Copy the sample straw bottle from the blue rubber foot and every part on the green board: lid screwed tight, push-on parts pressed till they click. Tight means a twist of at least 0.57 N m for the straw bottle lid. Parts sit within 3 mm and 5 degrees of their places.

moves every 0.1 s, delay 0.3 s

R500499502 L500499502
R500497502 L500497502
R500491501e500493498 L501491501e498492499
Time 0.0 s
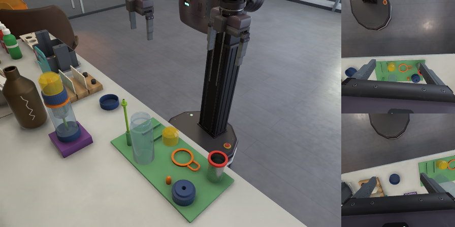C540 R474591469500600500557500418110e488498550 L541588420500600500557500418110e608508455

R500484501e499485497 L501483501e499483498
R501478502e500480498 L500477502e498478499
R501474502e501479500 L500473502e497477501
R500475502e501480499 L500475502e498478500
R500478502e500481498 L500478502e498480499
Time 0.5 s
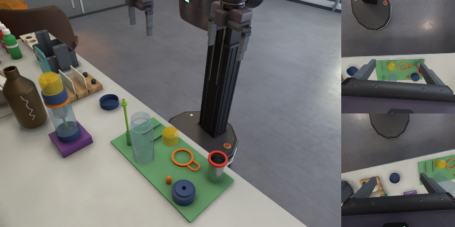C540 R474586469500600500557500418110e488495550 L541583419500600500557500418110e608505455

R500481502e500482498 L500481501e499481498
R500482501e499482497 L501482501e499481498
R500480502e499481497 L501480502e499480498
R501478502e500480498 L500478502e498479499
R501481502e500481497 L500481502e498480498
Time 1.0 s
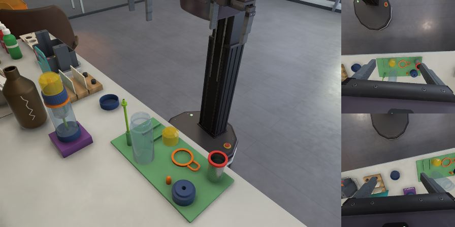C540 R474573469500600500557500418110e488483550 L541570419500600500557500418110e608493456

R500488502e498484495 L500487502e499483496
R500495502
hold
hold
hold
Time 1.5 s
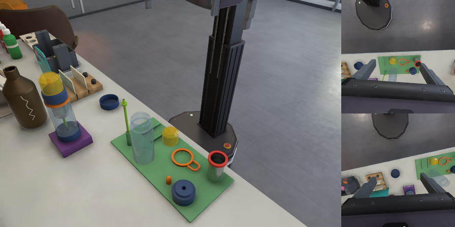C540 R474564469500600500557500418110e488472550 L541561420500600500557500418110e608482455

hold
B501501500
B506504500
B515510500
B525517500
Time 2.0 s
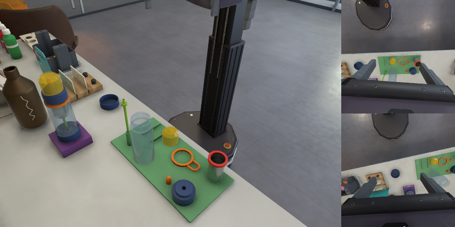C540 R474564469500600500557500418110e488472550 L541561419500600500557500418110e608482455

B534524500
B540529500
B545532501
B547532501
B546532500
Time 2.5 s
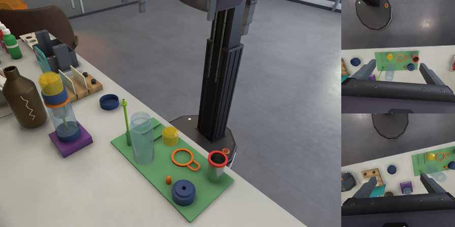C540 R469564456500600500557500418110e483472538 L536561406500600500557500418110e603482443

B543531500
B539528500
B533523500
B525517500
B516511500
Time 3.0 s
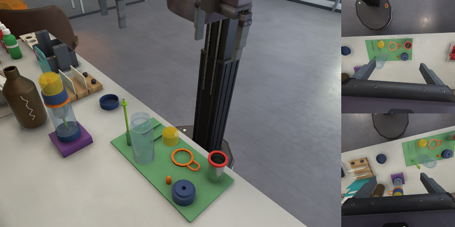C540 R458564426500600500557500418110e473472509 L525562376500600501557500418110e594482414

hold
hold
hold
hold
hold
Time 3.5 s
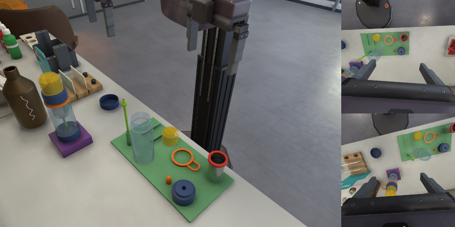C540 R454565414500600501557500418110e468471496 L521562364500600501557501418110e589482401

hold
hold
hold
L502497505
hold
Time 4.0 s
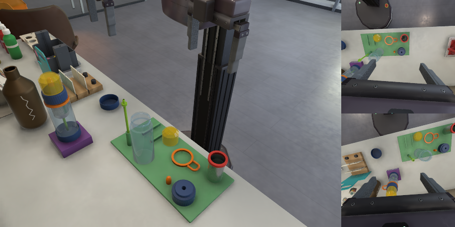C540 R454565415500600500557500418110e468472495 L521562365500600501557501418110e588482401

R500500503500502500500 L500499502
R498505504499510502500
R496510508498520504500
R495515516497533507500e484503504
R494518523497544510500e477508501 L501499503
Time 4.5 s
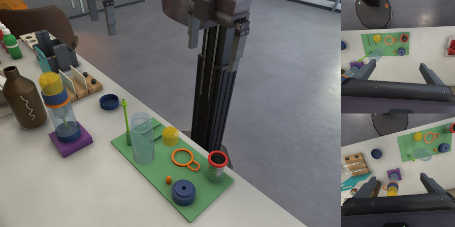C540 R454565416499600500554500416110e468472496 L521561366500600500557500418110e589482401

R492520527499549511500e484510493
R492522528501551512500
R493523528504552512500
R494522528506552511500
R495521528508552509500
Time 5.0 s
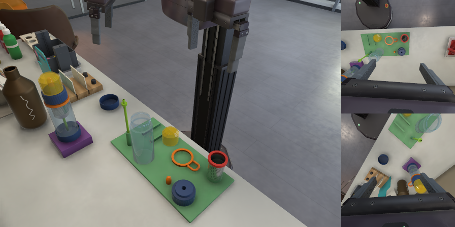C540 R451574426483599504482501402110e460474497 L521561366500600500557500418110e589482401

R496522530509552507500
R497522531511552505500
R499522530512552503500e483527483
R501521528512552501500
R502521526512551499500e466528503
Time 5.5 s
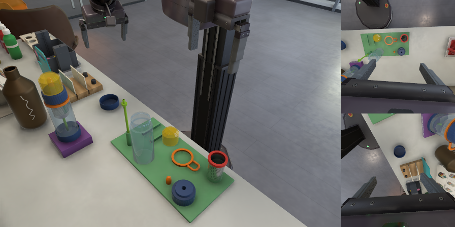C540 R448587441486592537407501463110e456484485 L521562365500600501557501418110e589482401

R503521525511551496500e455530517
R502520523510551494500
R502520520508549492500
R501519518507547492500
R501518516505545491500
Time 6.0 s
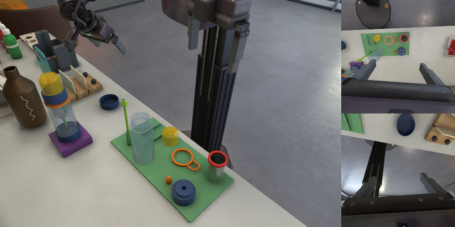C540 R449599455535580548419501559110e438499486 L521561365500600501557501418110e589482401

R500517514503545490500
R499516513501545490500
R497517513499545490500
R494517512498544490500
R492517512496545491500
